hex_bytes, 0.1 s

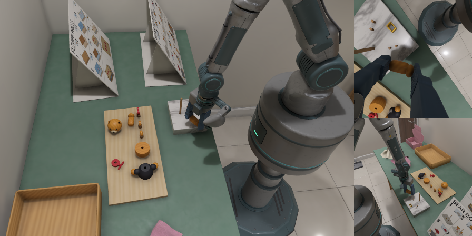R 137 888 707, -2 100 -1, 68 1 -74, 51. Base. Camera 970, 4 77 64, 100 -5 0

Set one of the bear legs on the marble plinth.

8B67A18167FD81267C89D800800800
